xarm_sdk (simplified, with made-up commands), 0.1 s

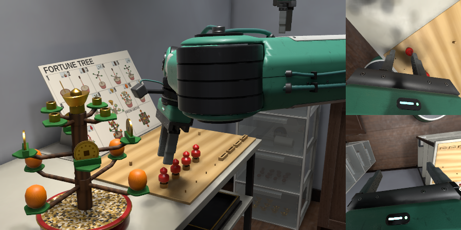R 411 -408 342, 0 0 -100, 0 100 0, 110. L 546 269 99, 14 13 -98, 66 -75 0, 40. Base. Camera 185 998 431, 41 -87 -28, -91 -42 -1
right.set_servo_cartesian([410.6, -407.6, 342.2, 180.0, -0.1, -179.9])
right.set_gripper_position(850)
left.set_servo_cartesian([546.3, 268.7, 99.0, -179.7, -11.3, 41.1])
left.set_gripper_position(307)
base.move(0.0, 0.0, 0.0)

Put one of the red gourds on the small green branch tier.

right.set_servo_cartesian([410.3, -407.5, 342.3, 180.0, -0.1, -179.9])
left.set_servo_cartesian([554.0, 255.9, 85.2, -179.9, -11.9, 40.8])
